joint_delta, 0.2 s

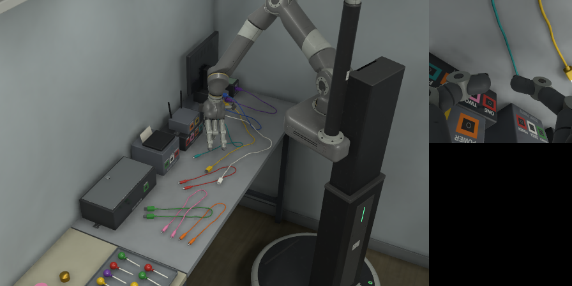R joints 13 58 37 110 -66 31 -99, 538 190 77, 3 14 -99, -89 46 4, 24, tips 0 -24 158, 30 125 157, 0 23 160, -30 125 156. Torso joints 897. Base. Camera -971 1521 1523, 60 -54 -60, -66 -75 1

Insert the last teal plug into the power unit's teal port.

R460540509475487518433499t500500500i500500500m500499500r500500500 B500500500
